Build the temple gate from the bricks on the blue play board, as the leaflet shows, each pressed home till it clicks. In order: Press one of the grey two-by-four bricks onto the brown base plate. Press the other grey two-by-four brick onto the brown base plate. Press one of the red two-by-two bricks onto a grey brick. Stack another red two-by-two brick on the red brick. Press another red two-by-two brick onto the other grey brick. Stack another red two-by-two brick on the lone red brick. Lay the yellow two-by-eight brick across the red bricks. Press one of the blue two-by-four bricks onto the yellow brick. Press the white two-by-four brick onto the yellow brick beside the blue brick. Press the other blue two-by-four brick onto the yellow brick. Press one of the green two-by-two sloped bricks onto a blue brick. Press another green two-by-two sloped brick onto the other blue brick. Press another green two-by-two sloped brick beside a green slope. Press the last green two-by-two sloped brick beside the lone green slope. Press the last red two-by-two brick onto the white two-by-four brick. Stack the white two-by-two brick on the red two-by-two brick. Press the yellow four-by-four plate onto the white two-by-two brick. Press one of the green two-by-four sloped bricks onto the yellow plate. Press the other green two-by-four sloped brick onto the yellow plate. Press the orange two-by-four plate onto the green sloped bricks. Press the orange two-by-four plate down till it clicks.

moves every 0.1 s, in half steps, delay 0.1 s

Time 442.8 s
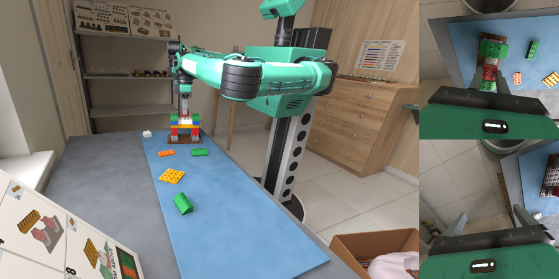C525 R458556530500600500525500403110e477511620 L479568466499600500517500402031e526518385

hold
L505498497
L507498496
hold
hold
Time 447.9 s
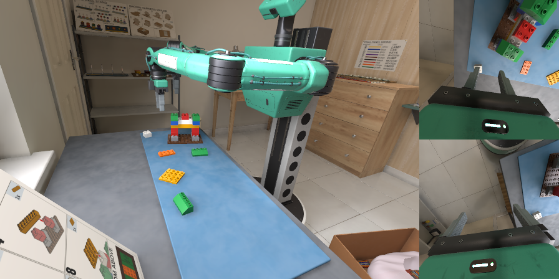C525 R458556530500600500525500403110e477511619 L449565467501600500548499412045e517516401

L433550504499478503500
L456564503499486503500
L476568499499492503500
L490558499499496503500e498526516
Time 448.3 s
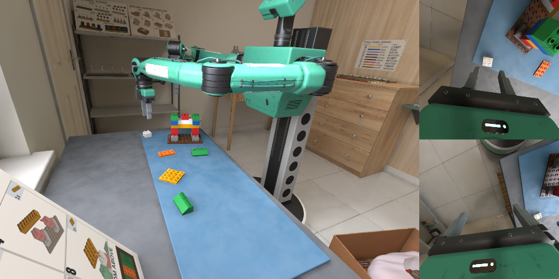C525 R458556530500600500525500403110e477511619 L435578468501600500561499420045e512521414

L499542498
L502520499
L503506501
hold
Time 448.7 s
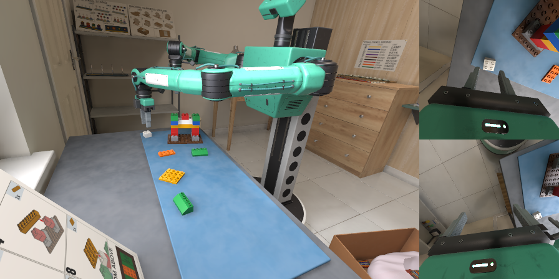C525 R458556530500600500525500403110e477511619 L434585468500600500562500421045e512526416

hold
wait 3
L503510498
L503524498
L503536498
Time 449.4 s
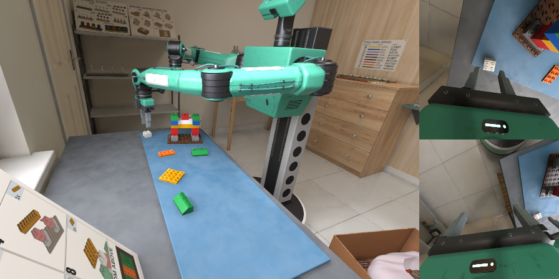C525 R458556530500600500525500403110e477511619 L434586468500600500561500421045e512526416

L503542501
L503536501
L504528499
L504514499
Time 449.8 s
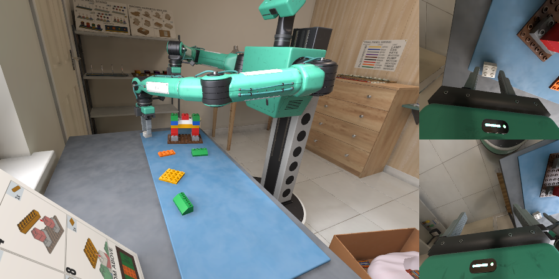C525 R458556530500600500525500403110e477511619 L434595468500600500562500421045e512531417

L502502499500500500474
hold
hold
hold
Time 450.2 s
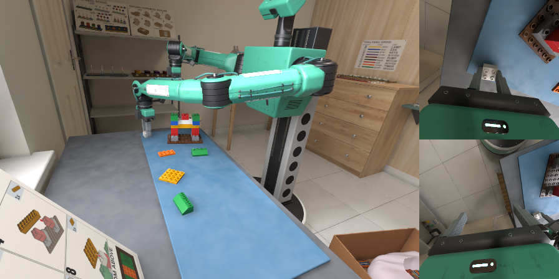C525 R458556530500600500525500403110e477511619 L434597468500600500562500421031e512533417

L503494501
L503478501
L503458498
L506430498e498464494
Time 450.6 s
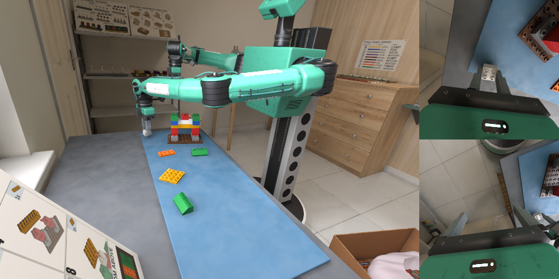C525 R458556530500600500525500403110e477511619 L434594468500600500562500421031e512532417

L510408501500502500500e499448491
L525398498500508500500e503446479
L545400496500514500500e511452459
L570412494500520500500e522462442
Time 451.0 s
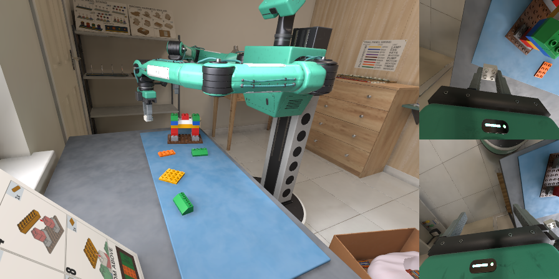C525 R458556530500600500525500403110e477511619 L438574468500600500558500419031e512521412

L591430492502526499500e528468433
L605448492502532499500
L615464493499536498500
L611470493499534498500
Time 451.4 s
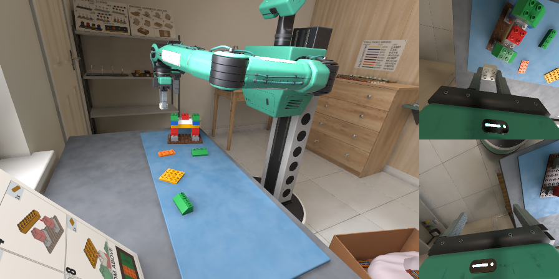C525 R458556530500600500525500403110e477511619 L458560467498600500539501408031e519514397

L599478494501530497500
L576496495501522497500
L553512496501514497500
L529526497502508499500
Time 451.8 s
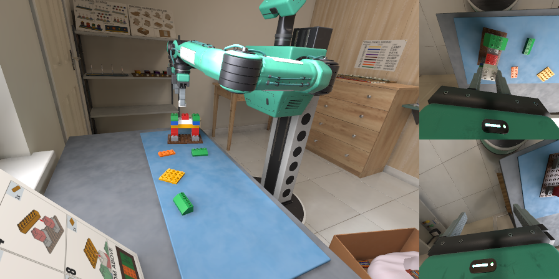C525 R458556530500600500525500403110e477511620 L477558465498600500520500402031e525513386

L513532498500504500500
L506520498500502500500e500508500
L503506501e500500500
Le500500500
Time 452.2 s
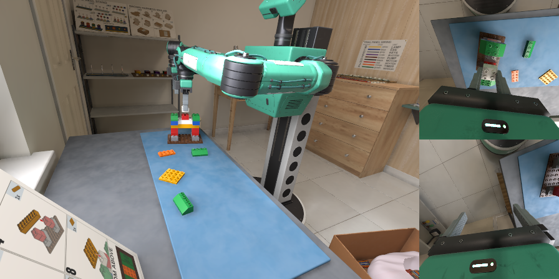C525 R458556530500600500525500403110e477511620 L479563465499600500517500402031e527516384

hold
hold
hold
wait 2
L502510499499500498500
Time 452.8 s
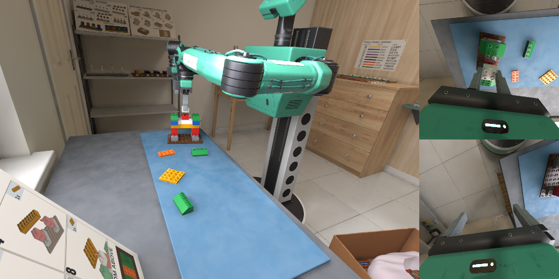C525 R458556530500600500525500403110e477511619 L479563465499600500517500402031e527516384

L501520497
L502518499499500498500
L502508499
hold
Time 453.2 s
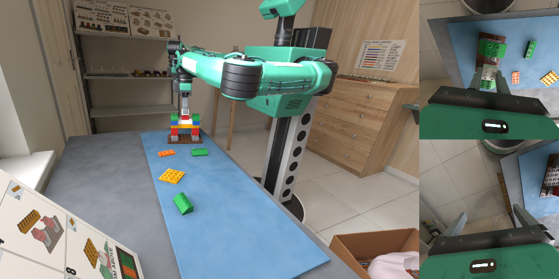C525 R458556530500600500525500403110e477511619 L479566465500600499518499402031e526517385

hold
L500502500
L499502498
L502502496
L505502497
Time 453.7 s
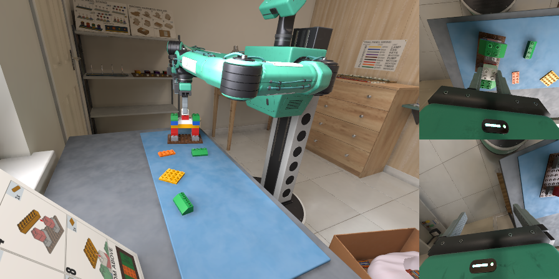C525 R458556530500600500525500403110e477511619 L479566465501600499517499402031e526517385

L506502498
L506502501
L504502502
L501500502
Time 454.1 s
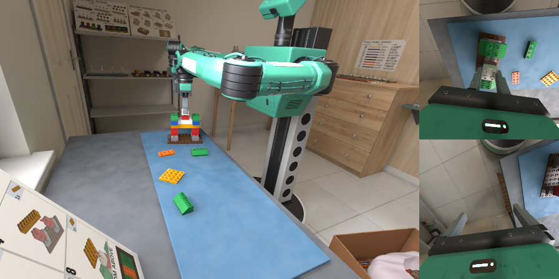C525 R458556530500600500525500403110e477511619 L479566465500600500518500402031e526518385

hold
L499502498
L501504497
L503508498
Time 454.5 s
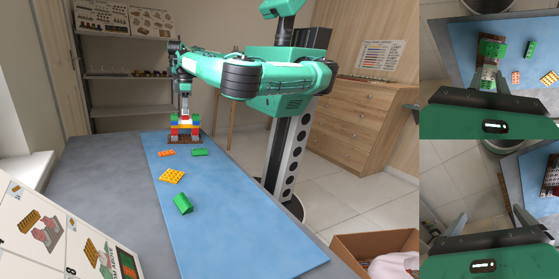C525 R458556530500600500525500403110e477511619 L479566465501600499517499402031e526518385

L503516498
L503522498
L503518498
hold
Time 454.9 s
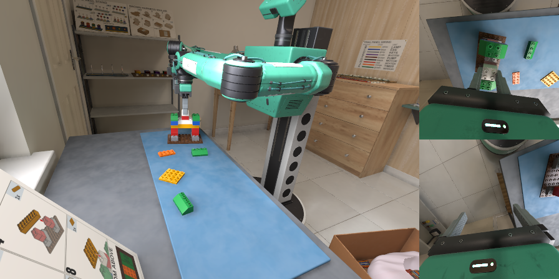C525 R458556530500600500525500403110e477511619 L479567465500600499517500402031e526518385

hold
L503508498
L503500498
L504498499
L504498499500500500511
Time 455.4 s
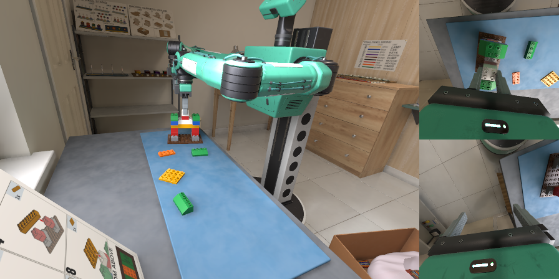C525 R458556530500600500525500403110e477511619 L479567465500600500517500402031e526518385

hold
hold
L502498499
L502496499
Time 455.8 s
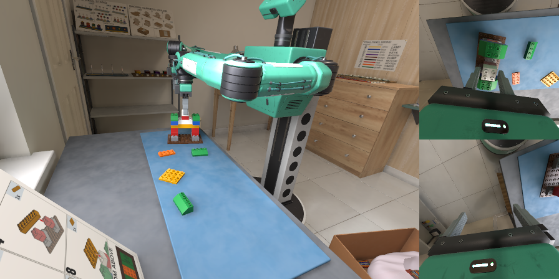C525 R458556530500600500525500403110e477511619 L479567465500600500517499402042e526518385

L502482499
L502464499
L503448493
L503444483500502500500
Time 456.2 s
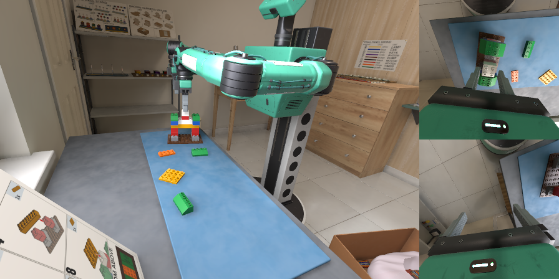C525 R458556530500600500525500403110e477511619 L479562465500600499517499402042e526516385

L502458467500506500500e515474483
L502480453500508500535
L502506434500512500500
L502528417500516500500
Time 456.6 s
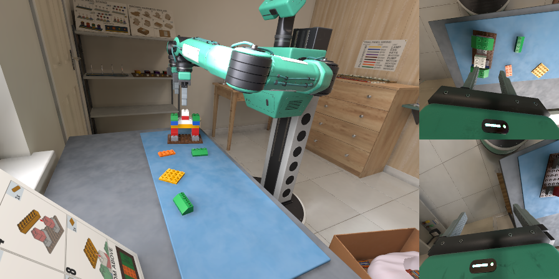C525 R458556530500600500525500403110e477512619 L479555456500600499513499401058e530511381

L501542403500516500500
L501544396501518502500
L502546395500518500500
L502546395500518500500e555522456
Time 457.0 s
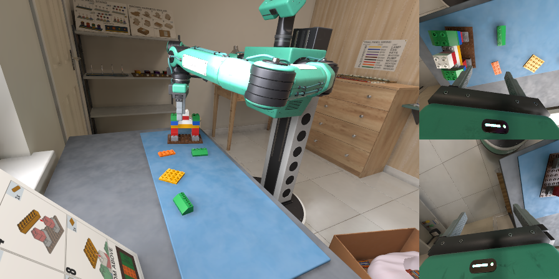C525 R458556530500600500525500403110e477512619 L478564435500600500499500400077e541518368

L501546396500518500500e554518459
Re498502497 L502546395500518500500e553518465
L501544396500520500500
L502542395500520500500
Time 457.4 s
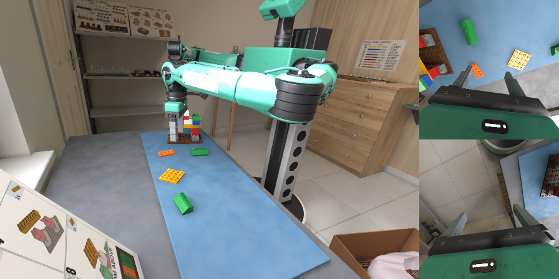C525 R458556530500600500525500403110e477512620 L478574411500600500485500401077e554522359

L503544404500516500500
L500536416498514501500
L501528440498512501500
L502516460
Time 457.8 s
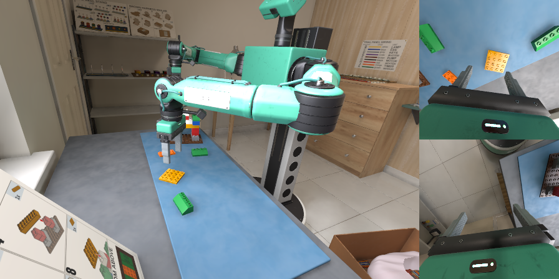C525 R458556530500600500525500403110e477511620 L478584391500600500472500404077e563526354

L503506479500502500500
hold
hold
hold
hold
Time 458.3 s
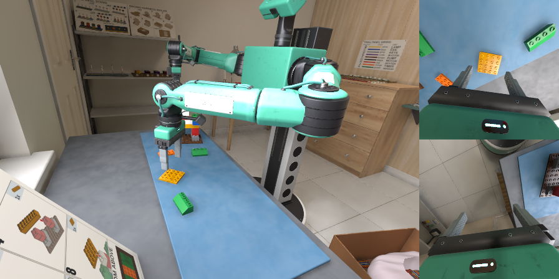C525 R458556530500600500525500403110e477511620 L478585387500600500470500404077e565527353

hold
L501498502
hold
L501498502
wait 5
L503518501e498502501
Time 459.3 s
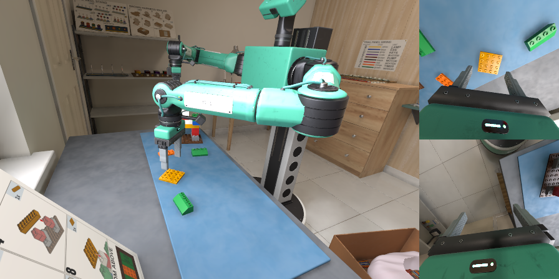C525 R458556530500600500525500403110e477511620 L478585388500600500470500404077e565527353

L503538501
L502544499
L502544499
L502536499
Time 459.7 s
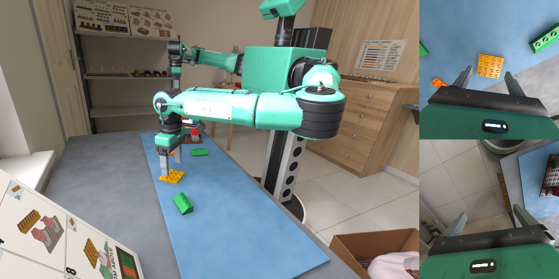C525 R458556530500600500525500403110e477511620 L478592388501600500470500404077e565530353

L503528501
L503514501
L503504501498500501474
L502498499
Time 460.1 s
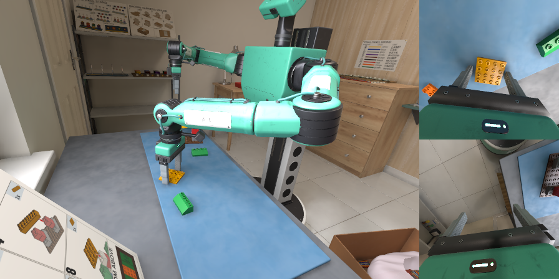C525 R458556530500600500525500403110e477511620 L478599388500600500470500404077e565533354

hold
hold
hold
hold
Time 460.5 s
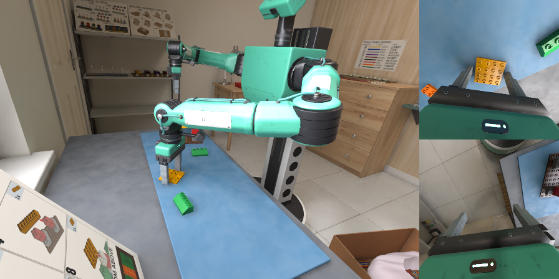C525 R458556530500600500525500403110e477511620 L478599388500600499470500404075e565533354

hold
hold
L503496501
L503478501
L501460502
